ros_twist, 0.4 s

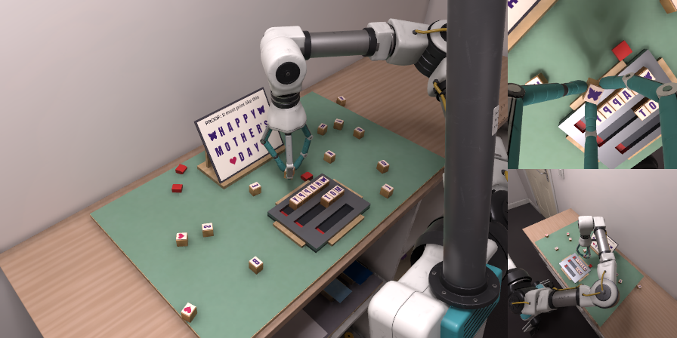R 531 -156 82, -2 -10 -99, -95 -31 5, 20, tips 0 -14 197, 17 7 198, -16 7 198. Base. Camera 17 447 780, 54 -52 -66, -69 -72 0

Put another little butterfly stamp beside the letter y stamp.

twist: {linear: {x: -0.077, y: 0.082, z: -0.008}, angular: {x: 0.00, y: -0.02, z: 1.72}}
gripper: {position: 0.005}
thumb: {thumb_x: 0.000, thumb_y: 0.000, thumb_z: 0.000}
index: {index_x: 0.000, index_y: 0.000, index_z: 0.000}
middle: {middle_x: 0.000, middle_y: 0.000, middle_z: 0.000}
cmd_vel: {linear: {x: 0.000, y: 0.000}, angular: {z: 0.000}}
